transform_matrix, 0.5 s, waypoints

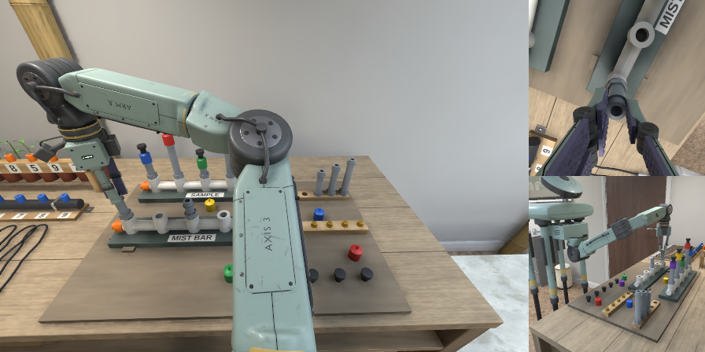R 636 352 159, 0 0 -100, -90 -44 0, 18. Base. Head 0 35. Camera 244 0 488, 82 0 -58, 0 -100 0
matrix: 0.438 -0.899 0.001 0.636 -0.899 -0.438 0.002 0.352 -0.001 -0.002 -1.000 0.159; gripper: 0.018
base: 0.000 0.000 0.000
head: 0.003 0.618

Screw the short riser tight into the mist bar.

matrix: -0.631 -0.776 0.002 0.636 -0.776 0.631 0.001 0.353 -0.002 -0.001 -1.000 0.159; gripper: 0.009
head: 0.004 0.616
